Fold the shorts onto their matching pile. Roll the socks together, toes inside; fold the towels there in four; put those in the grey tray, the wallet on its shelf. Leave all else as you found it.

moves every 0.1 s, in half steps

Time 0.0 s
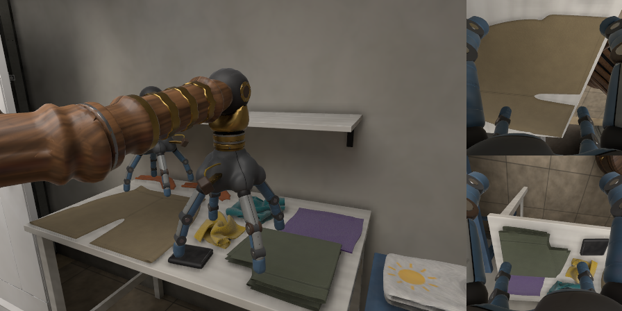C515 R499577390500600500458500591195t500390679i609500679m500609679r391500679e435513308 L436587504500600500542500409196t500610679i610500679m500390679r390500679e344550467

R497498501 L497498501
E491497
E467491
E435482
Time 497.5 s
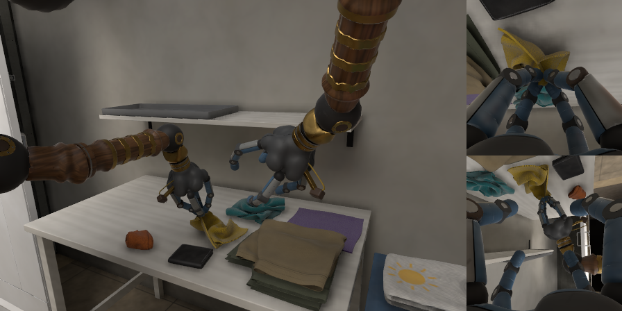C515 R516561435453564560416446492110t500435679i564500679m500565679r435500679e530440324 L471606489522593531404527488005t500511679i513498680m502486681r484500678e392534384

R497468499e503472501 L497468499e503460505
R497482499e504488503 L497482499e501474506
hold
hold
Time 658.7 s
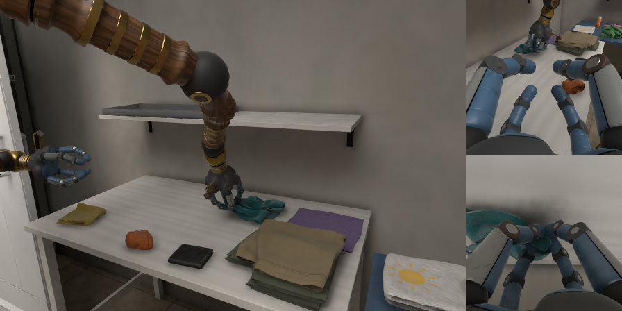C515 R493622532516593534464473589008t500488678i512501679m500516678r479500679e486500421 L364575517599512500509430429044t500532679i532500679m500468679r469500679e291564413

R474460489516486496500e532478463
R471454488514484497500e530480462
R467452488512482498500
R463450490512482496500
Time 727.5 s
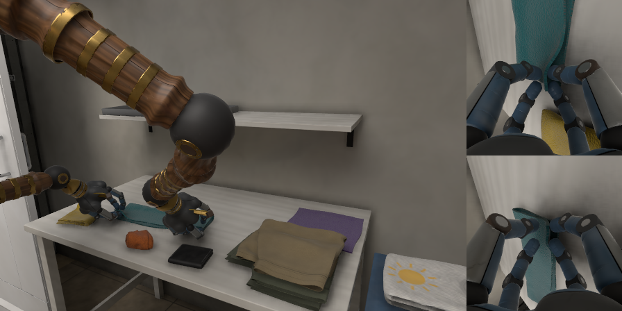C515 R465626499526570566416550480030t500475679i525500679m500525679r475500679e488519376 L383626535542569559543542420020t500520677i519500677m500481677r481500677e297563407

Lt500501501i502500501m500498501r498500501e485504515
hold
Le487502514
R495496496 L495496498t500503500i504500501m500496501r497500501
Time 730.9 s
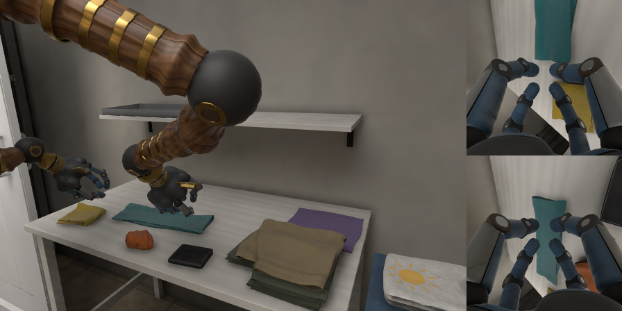C515 R461599484527570566416551480030t500475679i525500679m500525679r475500679e500504363 L375599521542569559543541420030t500525678i525500679m500476679r475500679e289560394

B510464501
R508502498 B512455501
B514450501
B515448501
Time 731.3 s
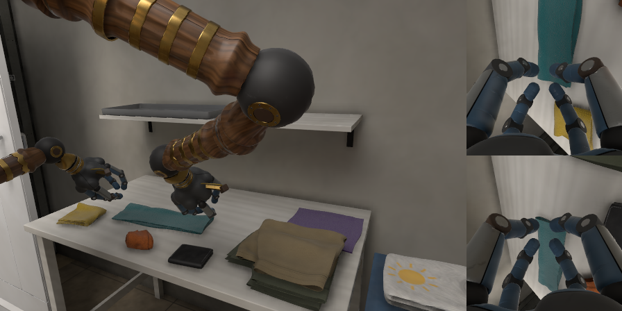C515 R481599480526570566416551480030t500475679i525500679m500525679r475500679e520504360 L395599517542569559543541420030t500525678i525500679m500476679r475500679e308560390

B515448501
B514450501
B512455501
B510463501
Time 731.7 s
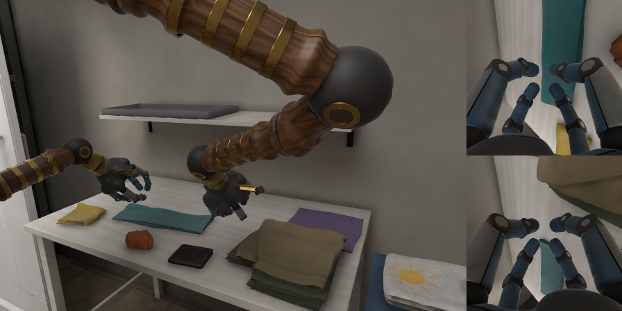C515 R503599476526570566416550479030t500475679i525500679m500525679r475500679e542504355 L417599513541569559544542420030t500525678i525500679m500476679r475500679e330560385

B508472500
B505483500
hold
hold
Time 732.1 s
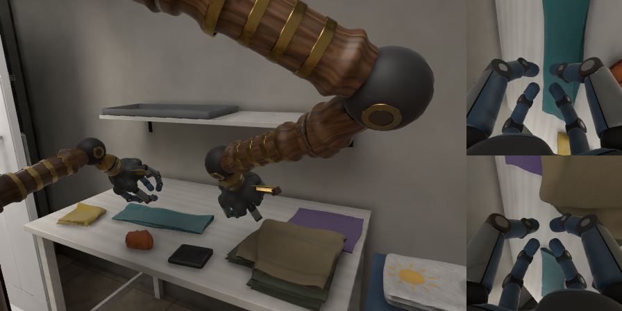C515 R512599474526570566416550479030t500475679i525500679m500525679r475500679e550504354 L426599511541569559544542420030t500525678i525500679m500476679r475500679e338560383

hold
hold
hold
hold
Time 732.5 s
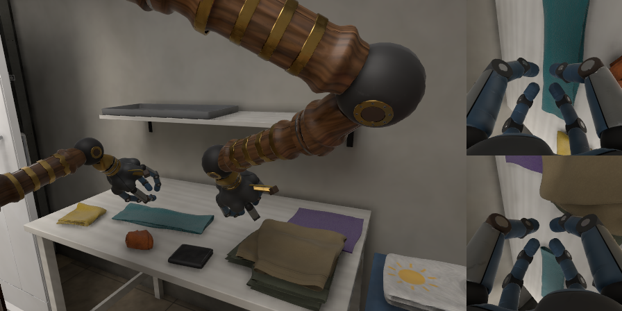C515 R511599474526570566416551479030t500475679i525500679m500525679r475500679e550504354 L424599511541569559544542420030t500525678i525500679m500476679r475500679e338560383

hold
hold
hold
Lt500501501i502500501m500499501r499500501
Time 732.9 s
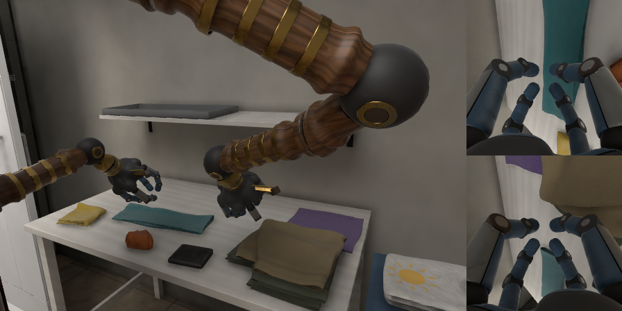C515 R511599474526570566416550479030t500475679i525500679m500525679r475500679e550504354 L425599511541569559544542420030t500525678i525500679m500476679r475500679e338560383

Lt500514506i517500506m500485505r483500506
Lt500538509i552500509m500458508r437500507
Lt500564504i593500494m500436504r410500496
R499498498 Lt500558498i601500473m500435497r402500474
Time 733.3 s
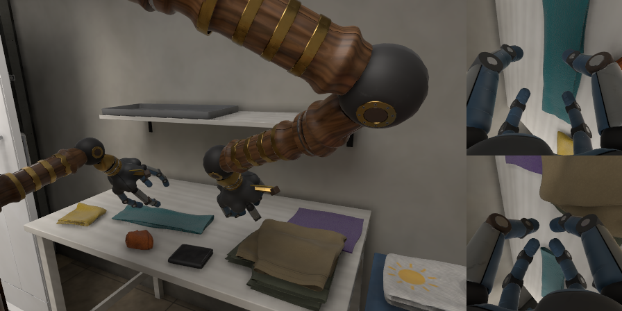C515 R511599474526570566416550479030t500475679i525500679m500525679r475500679e550504354 L425599511541569559544542420106t500564688i575500688m500438687r420500688e338560383

Lt500544492i570500470m500452492
Li531500480
Lt500512496i510500491r490500492
Lr495500495
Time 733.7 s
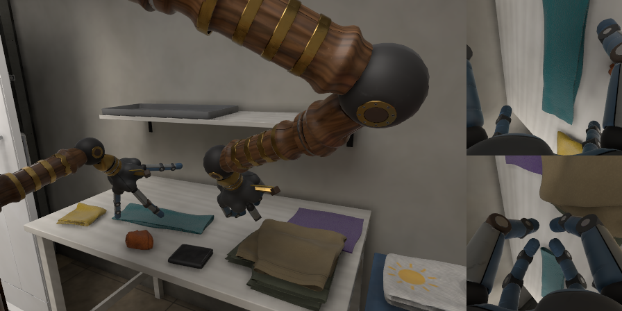C515 R511599474526570566416550479030t500475679i525500679m500525679r475500679e550504354 L425599511541569559544542420196t500608680i640500662m500391680r357500660e338560383

Rt500498500i501500500m500501500r498500500 Lt500499499m500501499r497500497
R501498502499498498500t500493500i507500500m500507500r493500500 L502498499498498501500t500484499i506500495m500507499
R505496504498496496500t500487500i512500500m500513500r488500500 L506496499496496500500t500486500m500511500
R509494509496494493500t500487500i513500500m500513500r487500500 L511492499494494501500t500490500m500511500
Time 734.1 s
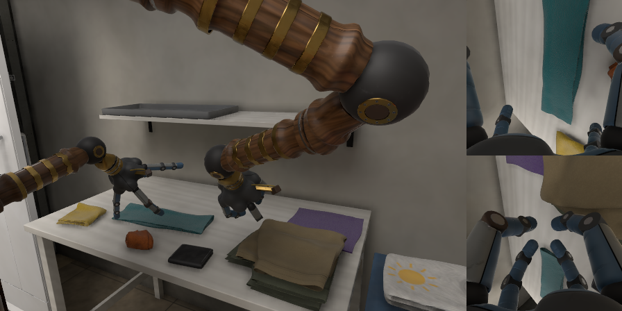C515 R512599475526571566417551478043t500468679i531500679m500531678r469500679e551503355 L426599511540570558545540420179t500596679i644500660m500398679r355500658e339561384

R513492511495492491500t500492500 L513490500492494502500t500495500m500511500
R514492513493490490500 L516490501491492500500m500511500
R513492511493490490500 L513492500491492500500t500496500m500511500
R513492511494490489500 L513492500489492501500t500494500m500511500
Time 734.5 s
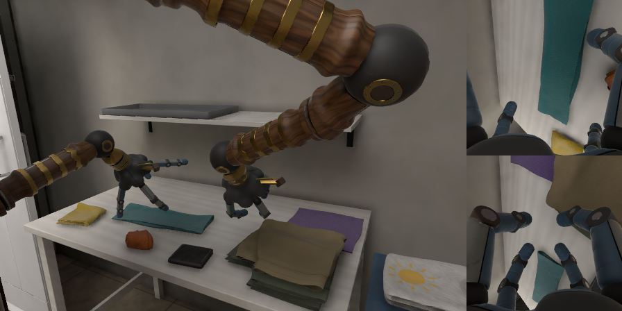C515 R516598477526572564423556469059t500460679i539500679m500539678r460500679e554497361 L429597511536574556549536421160t500591679i646500658m500412679r354500658e341562389

R514492513494490489500 L513492500489492501500t500493500m500511500
R514492513494490489500 L516492501491492500500t500492500m500511500
R514494513494492492500 L515494499489492501500t500493500m500511500
R514494513494492492500 L515494499489492501500t500493500m500511500
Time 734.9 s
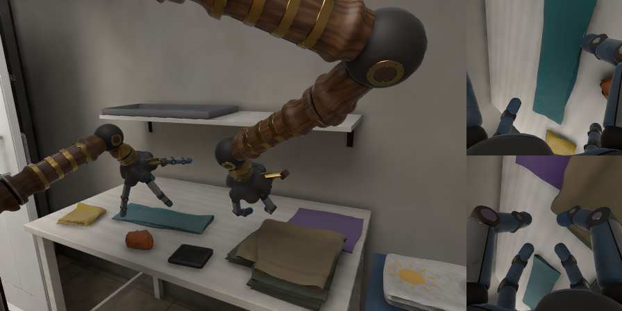C515 R519597480527572564429560462059t500460679i540500679m500539679r460500679e556491368 L433596511533578553554531421140t500583679i646500658m500423679r354500658e344564396

R515494515494490489500 L516496501491492500500t500493500m500512500
R513494516494490489500 L518498500489494501500t500492500m500512500
R515494515494490489500 L516496501489494501500t500492500m500512500
R513496516494490489500 L516496501489492501500t500491500m500512500
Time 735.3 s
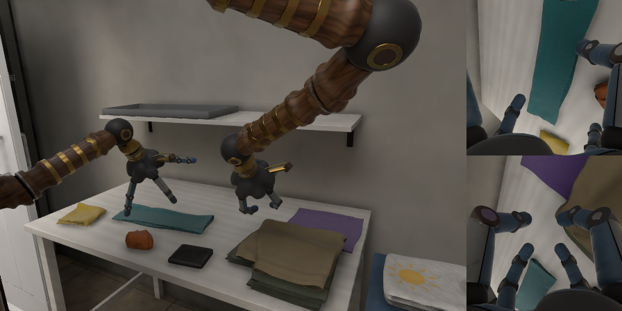C515 R523596484528573562438563454059t500460679i540500679m500539679r460500679e557485374 L437596511529583548558524423113t500572679i646500658m500439679r354500658e347564405

R512496514493490490500 L516496501491492500500t500489500m500513500
R512496514494490492500 L516498501491492500500t500488500m500513500
R515496517495492491500 L516498501489492501500t500488500m500513500
R513498516494492489500 L516496501489492501500t500487500m500513500
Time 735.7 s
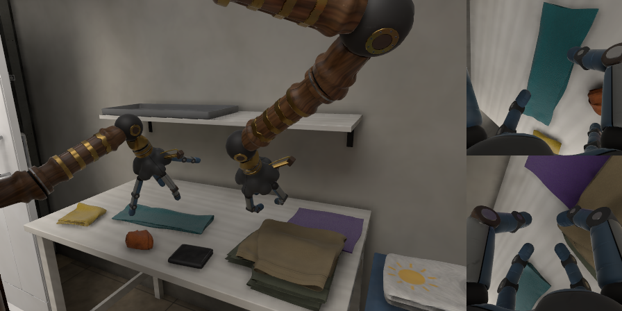C515 R526596488529574561446565447059t500460679i540500679m500539679r460500679e557479381 L441596511525587543564519425084t500558679i646500658m500455679r354500658e349565413

R515496515494490489500 L516498501489494501500t500487500m500513500
R515496517493490490500e498482526 L519500501490494503500t500487500m500506500
R514498518493490490500e497492520 L519498501490492503500t500487499m500506499
R514498518495490491500e497498515 L519498501488490504500t500487499
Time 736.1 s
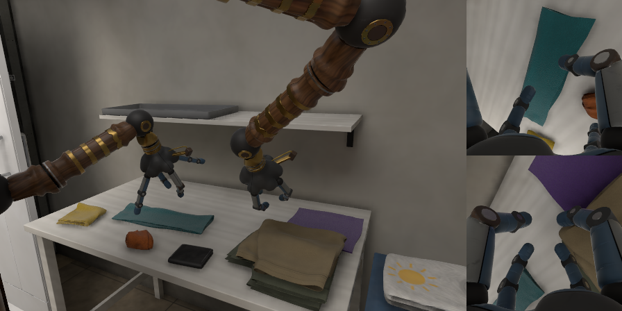C515 R530596492530575560455566440059t500460679i540500679m500539679r460500679e557476386 L446596511521590538568515428056t500541679i646500658m500465679r354500658e352564423

R514500518495492491500e497498515 L520502503488490504500t500498499i499500500m500508498r501500501
R514500518494492489500e496498518 L522504502489492506500t500500501i500500499m500501500r499500500
R514500518494490489500e495502516 L522506502489492506500t500497500i501500499
R508500511e497502511 L514504502492494502500t500494498i499500501m500506497r502500502
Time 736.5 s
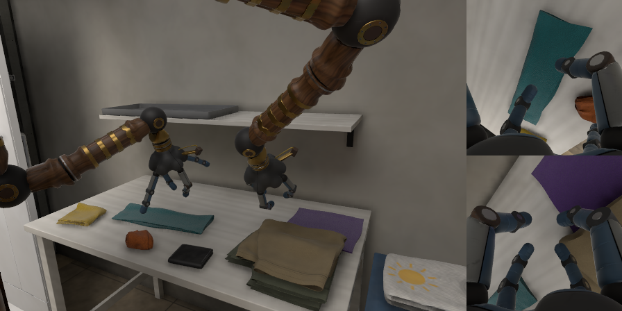C515 R534596496531575559465566434059t500460679i540500679m500539679r460500679e556476389 L451597512514594532572512432047t500536679i646500657m500469678r353500657e357562435

R502498504499498498500e498502505 Lt500499500i501500500m500499500r501500500
Lt500499500i500500501m500502500
Lt500494498i496500504m500507497r501500501
Lt500500501i499500500m500498501r496500497
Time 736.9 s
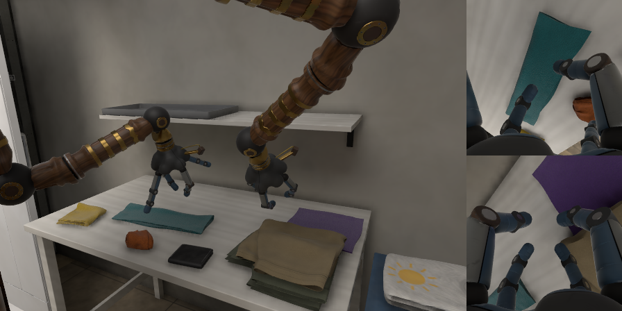C515 R534596496531575559466566433059t500460679i540500679m500539679r460500679e556476389 L451597512514594531573511433039t500531678i646500658m500473677r359500662e358562436

Lt500501501r496500497
Li503500497r496500496
L498500501i503500497m500497501
Li503500497
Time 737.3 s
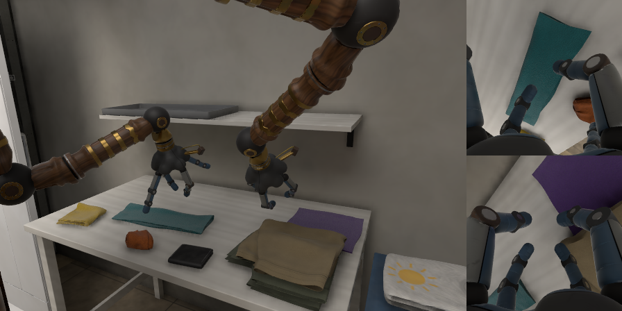C515 R535596497531575559466566433059t500460679i540500679m500539679r460500679e556476389 L451597512514594531573511433043t500532679i641500662m500469679r355500658e358562436

L497498499i503500497
Li503500497
Li503500497
R499498503499498498500 L502500499498500501500i503500497
R508502511497496495500e496502513 L513504502495496503500i503500497
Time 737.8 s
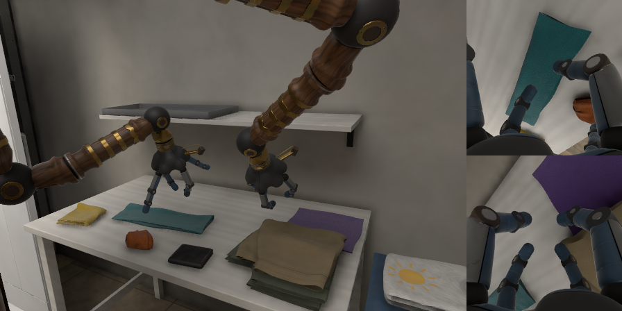C515 R535596497531575559466566433059t500460679i540500679m500539679r460500679e556475390 L452597512514594530573511433044t500532679i638500664m500469679r354500657e358562437

R514504518495492491500e494506514 L521508505491492505500i504500496
R515504519494490489500e493512513 L525510505489490506500
R516504521495490491500e494508514 L524512503488490504500i506500495
R515504519495492491500e493512513 L523512501488492504500
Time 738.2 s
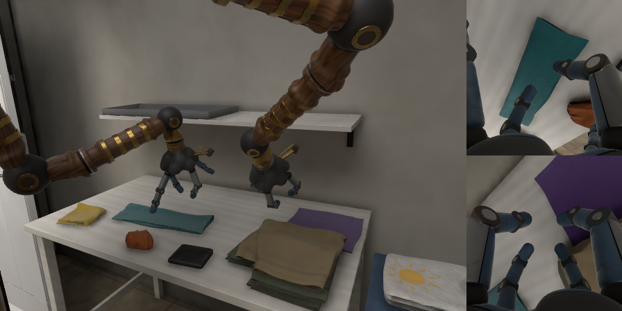C515 R539598501532575558476566429059t500460679i540500679m500539679r460500679e555477392 L457600513508597524577509437044t500532679i637500665m500469679r354500657e364559446

R513504520494492489500e493512513 L522512502489492506500
R513506520493490490500e491504523 L522512502488490504500i505500496
R513506520495490491500e491502525 L522514504490490503500i505500496
R516504521495492491500e491514514 L521514505490492503500i505500496
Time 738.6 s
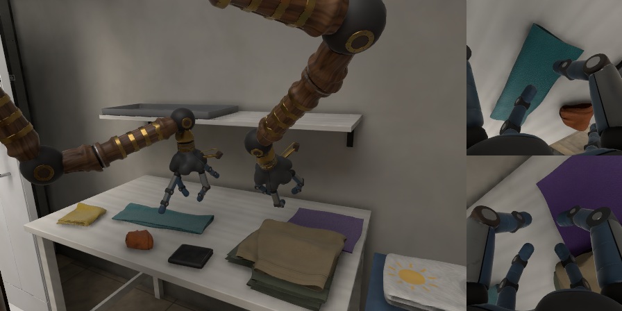C515 R542599506533575557486564424059t500460679i540500679m500540679r460500679e554478395 L463604514502599516581508442044t500532679i642500662m500469679r354500657e370554454

R515506519494492489500e491516514 L517516502488492504500i504500496
R515506519494490489500e490508523 L517514502488492504500i503500497
R514506522495490491500e489504526 L515514503490492503500
R516508521495492491500e489514517 L513514502490490503500
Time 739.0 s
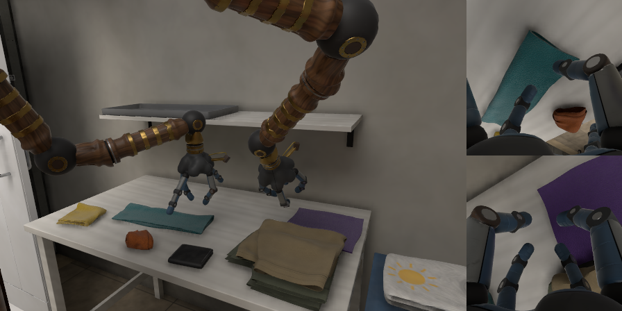C515 R546601510535575556495561421059t500460679i540500679m500540679r460500679e552480399 L466607514498600509584506447044t500532679i645500658m500469679r354500657e376550460

R513508520495492491500e489522513 L510514502491492505500
R513506520494490489500e489516517 L509514500495496503500
R515508519494490489500e488520515 L506514499496496500500
R515510519495490491500e487518518 L506514499
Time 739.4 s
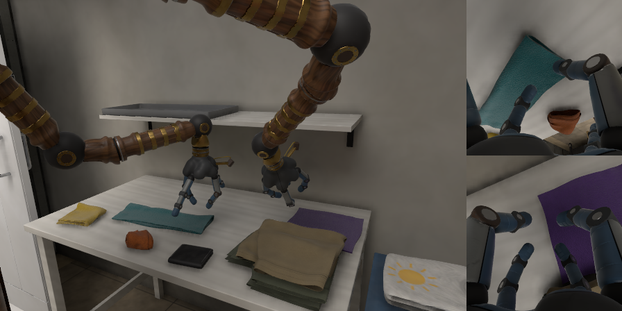C515 R550604516536575555505558419059t500460679i540500679m500539679r460500679e550483401 L469611514495600503587506451044t500532679i646500658m500469679r354500657e381547463

R513512520495490491500e484512526 L507516501502500499500
R513512520494492489500e482512530 L504520500
R513512520494492489500e482520523 L503520501
R514514522494490489500e482526518 L503520501
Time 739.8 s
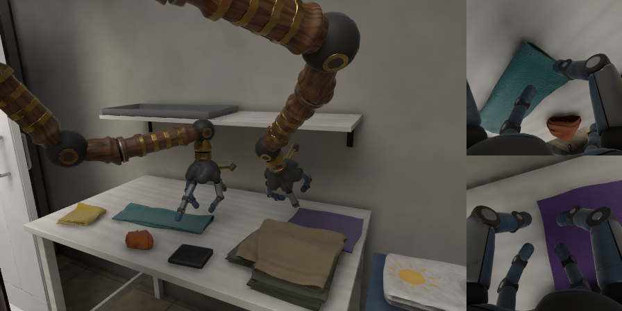C515 R554607521538575555516553417059t500460679i540500679m500540679r460500679e547486406 L471616515495600503587506451044t500532679i646500658m500469679r354500657e382546463

R515514519494490489500e482522521 L502518499
R514514518495492491500e481522519 L502516499
R510510515496494493500e482520518 L502514499500500500500
R505506509497496495500e486518512 L499510498
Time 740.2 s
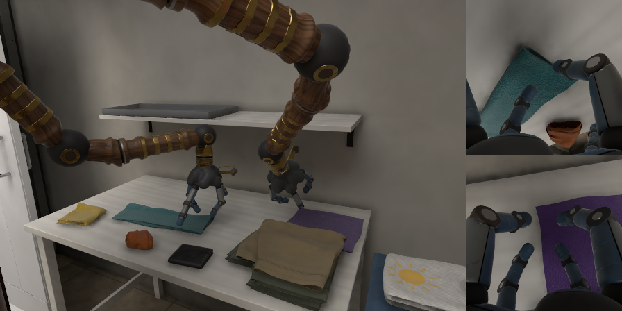C515 R557611525539575554525548416059t500460679i540500679m500540679r460500679e544490409 L472620515495600503587506451044t500532679i646500658m500469679r354500657e383545463

R503502505498496496500e490516507 L497506499
R501500502
hold
hold
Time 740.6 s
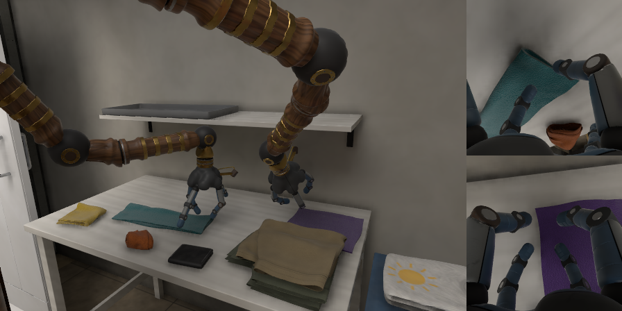C515 R558612526539575554527547416059t500460679i540500679m500540679r460500679e543492409 L472621515495600503587506451044t500532679i646500658m500469679r354500657e384546463

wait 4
L498496496
hold
L497498499
hold
hold
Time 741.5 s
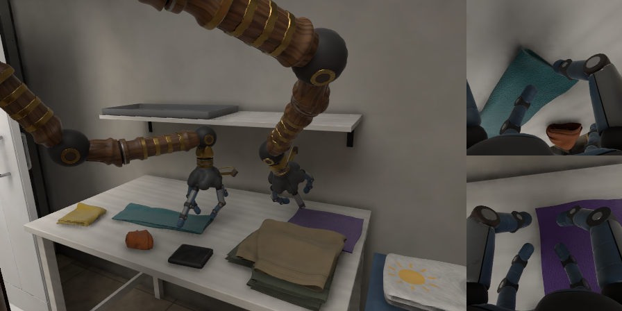C515 R558612526539574554527547416059t500460679i540500679m500540679r460500679e543492409 L472621515495600503587506451044t500532679i646500658m500469679r354500657e383546463

L496502497
L496506497
L495512498
L494516497
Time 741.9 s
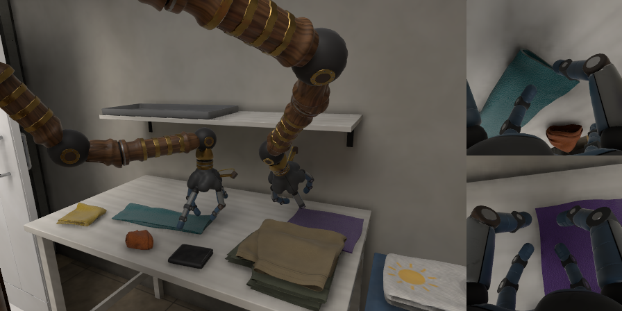C515 R558612526539574554527547416059t500460679i540500679m500540679r460500679e543492409 L472623515495600503587506451044t500532679i646500658m500469679r354500657e383546463

L494518497
L494520497
L494518497
L494514497500502500500
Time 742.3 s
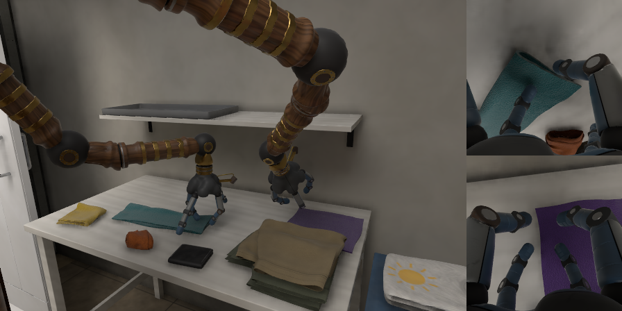C515 R558612526539574554527547416059t500460679i540500679m500540679r460500679e543492409 L471628514495600503587506451044t500532679i646500658m500469679r354500657e383546462

L495510498
L495508498
hold
hold
hold
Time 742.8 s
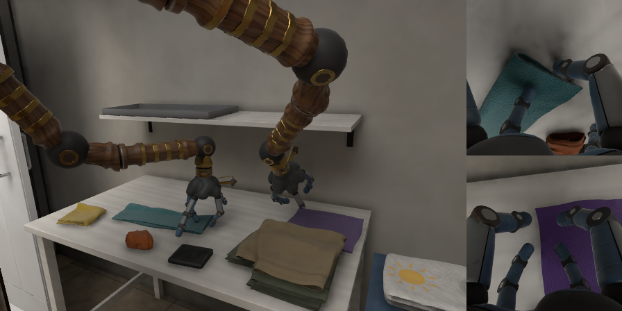C515 R558612526539574554527547416059t500460679i540500679m500540679r460500679e543492409 L471629514495600503587506451044t500532679i646500658m500469679r354500657e383546462

hold
L497502499m499499500
L497504499
L497506499
L496506497m499499501
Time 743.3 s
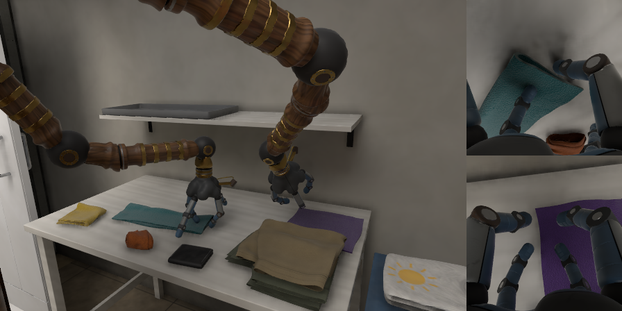C515 R558612526539574554527547416059t500460679i540500679m500540679r460500679e543492409 L471630514494600503587506451044t500532679i646500658m500469678r354500657e383546462

L496506497
hold
hold
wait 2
Lt500496501m500503501
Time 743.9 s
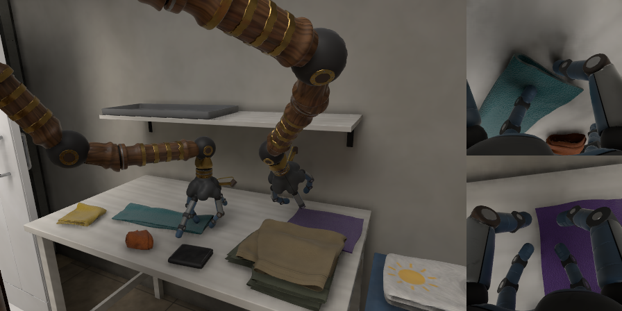C515 R558612526539574554527547416059t500460679i540500679m500540679r460500679e543492409 L471630514495600503587506451043t500532678i646500658m500469678r354500657e384546462

L496506500m500504501
L494506501500498500500t500495500m500504500
L493506499t500494500m500506500
L493504499t500495500
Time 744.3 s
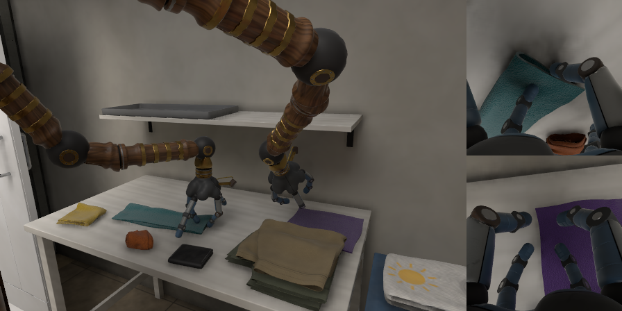C515 R558612526539574554527547416059t500460679i540500679m500540679r460500679e543492409 L470630514494600503587507451034t500526679i646500658m500472679r354500657e383546462

L493504499501500502500t500495500m501500500
L495504498t500495500m500498500
L495504498501500502500t500495500
L493504499501500502500t500495500
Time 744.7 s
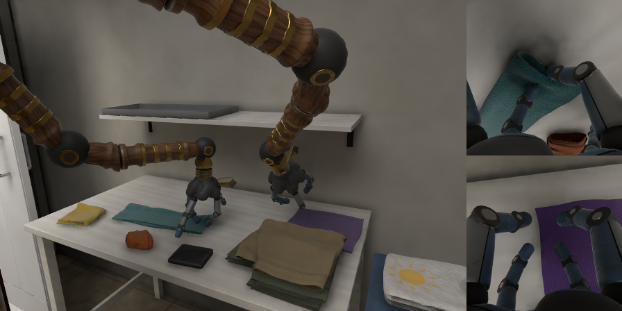C515 R558612526539574554527547416059t500460679i540500679m500540679r460500679e543492409 L470630515493600504587508451024t500518679i646500658m500474678r354500657e384546462

L491504500502500504500t500495500
L491504500502500504500t500495500
L492504502503500505500t500495500
L492504502503500505500t500496500
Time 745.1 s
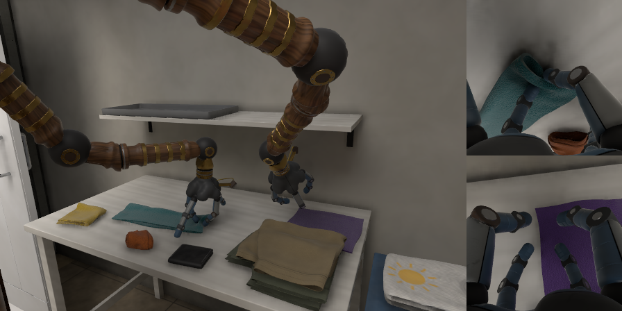C515 R558612526539574554527547416059t500460679i540500679m500540679r460500679e543492409 L469630515490599506586512451017t500511678i646500658m500474678r354500657e384546462

L493504499504500507500t500496500
L493504499504500507500t500496501
Lt500497501
L496504500503500501500t500496501
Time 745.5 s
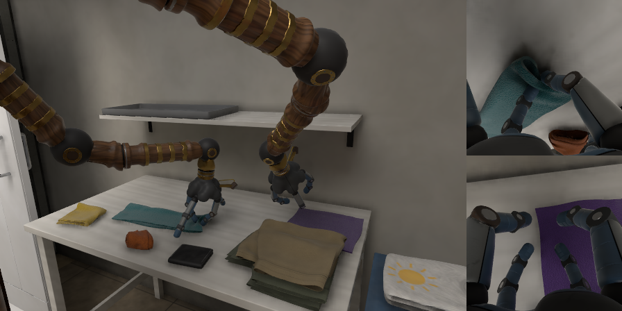C515 R558612526539574554527547416059t500460679i540500679m500540679r460500679e543492409 L469630515486599508586516452013t500506679i646500658m500473678r354500657e386545462

Lt500496501
Lt500496497i498500502m500507497r502500502
Lt500492494i492500506m500516493r507500506
Lt500489491m500522490r508500506
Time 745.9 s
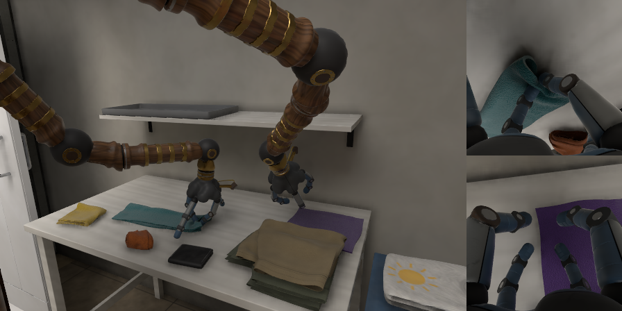C515 R558612526539574554527547416059t500460679i540500679m500540679r460500679e543492409 L468631516486599508586516452007t500502677i643500660m500475677r356500659e386545462

Li492500506r508500506
L496502497i492500506m500518491r508500506
Li492500505r508500505
Li492500505r508500505
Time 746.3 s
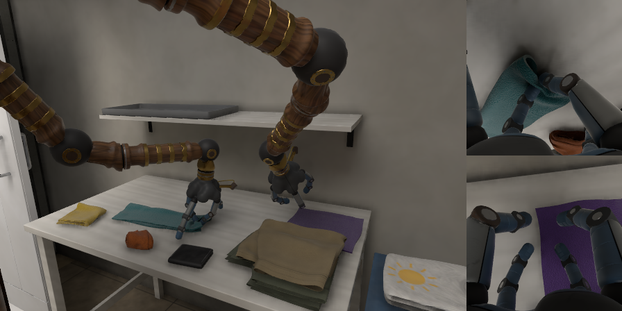C515 R558612526539574554527547416059t500460679i540500679m500540679r460500679e543492409 L468631516486599509586517452005t500502677i631500668m500477677r368500668e386545462

Li492500505r508500505
Li492500505r508500505
Li492500504r508500504
Li492500504r508500504
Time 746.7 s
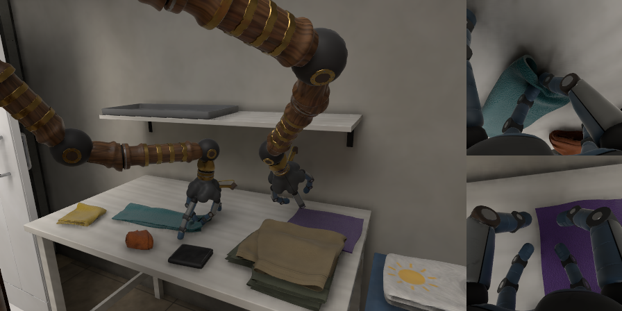C515 R558612526539574554527547416059t500460679i540500679m500540679r460500679e543492409 L468631516486599509586517452005t500502677i623500673m500477677r377500673e386545462

L497498499i493500504r507500504
L496496500
L494492501496500497500r504500502
L490484503495500496500
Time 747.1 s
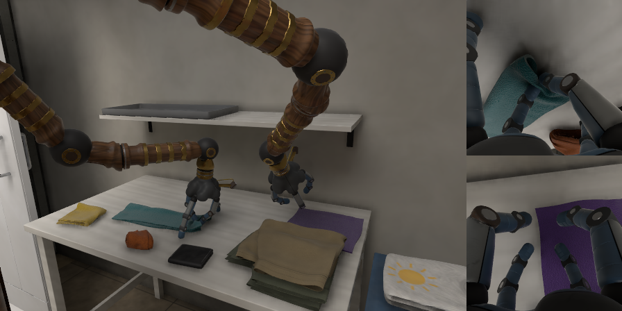C515 R558612526539575554527547416059t500460679i540500679m500540679r460500679e543492409 L468630516487599507586515451005t500502677i616500677m500478677r384500677e385545462

L488478504497500495500i499500500
L488476504497500495500
L488478504497500495500
L488478504497500495500
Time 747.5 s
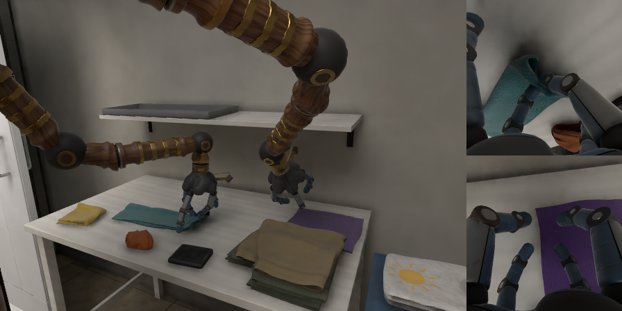C515 R558612526539574554527547416059t500460679i540500679m500540679r460500679e543492409 L466625517491599505587510451005t500502677i615500677m500478677r385500677e381547461

L488478504496500497500
L490480503496500497500
L493484504498500496500
L492488502
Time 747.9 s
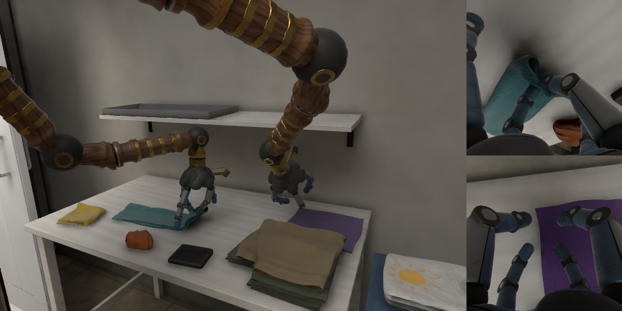C515 R558612526539574554527547416059t500460679i540500679m500540679r460500679e543492409 L464621518494600504587507451005t500502677i615500677m500478677r385500677e379548461

L496492500499500498500
L497496499
hold
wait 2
L493490499499500498500
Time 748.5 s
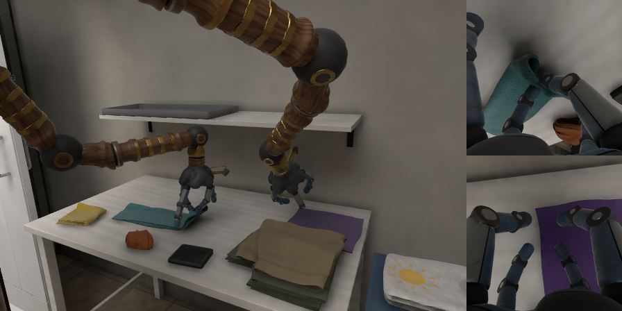C515 R558612526539574554527547416059t500460679i540500679m500540679r460500679e543492409 L464621518494600503587507451005t500502677i615500677m500478677r385500677e379548461

L489482501498498496500
L486474503497498495500
L482468505497498495500
L479466507496498493500
